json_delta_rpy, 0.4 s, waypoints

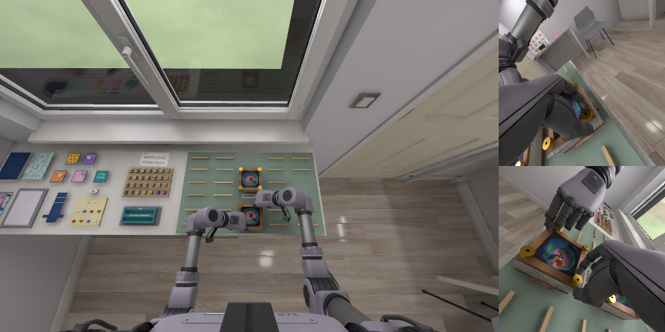R 338 -59 76, 1 4 -100, 11 99 4, 13, tips 13 27 124, 22 66 125, 5 45 62, -12 43 56, -28 40 51. L 237 49 76, -1 -4 -100, 10 99 -4, 19, tips 14 -22 125, 22 -68 126, 5 -43 74, -11 -40 66, -27 -37 60. Base. Head 0 69. Camera 216 0 923, 36 0 -93, 0 -100 0

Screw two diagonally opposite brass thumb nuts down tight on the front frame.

{"right": {"position": {"x": -0.6, "y": 4.4, "z": 0.5}, "rotation": {"roll": 0.2, "pitch": 0.5, "yaw": 46.2}, "grip": 0.14, "thumb": {"thumb_x": 1.0, "thumb_y": -1.0, "thumb_z": 0.0}, "index": {"index_x": 0.0, "index_y": 0.4, "index_z": 0.7}, "middle": {"middle_x": 0.0, "middle_y": -1.0, "middle_z": 5.6}, "ring": {"ring_x": 0.0, "ring_y": -1.0, "ring_z": 5.0}, "little": {"little_x": 0.0, "little_y": -1.0, "little_z": 4.0}}, "left": {"position": {"x": -1.3, "y": 1.1, "z": 0.2}, "rotation": {"roll": -0.5, "pitch": -0.3, "yaw": 42.2}, "grip": 0.16, "thumb": {"thumb_x": 0.1, "thumb_y": -2.3, "thumb_z": -0.4}, "index": {"index_x": 0.0, "index_y": -0.4, "index_z": 0.2}, "middle": {"middle_x": 0.0, "middle_y": -0.1, "middle_z": 0.0}, "ring": {"ring_x": -0.2, "ring_y": -0.3, "ring_z": -0.6}, "little": {"little_x": -0.3, "little_y": 0.0, "little_z": -0.6}}, "base": {"forward": 0.0, "left": 0.2, "turn_left": 0.0}, "head": {"pan": -0.1, "tilt": 0.0}}
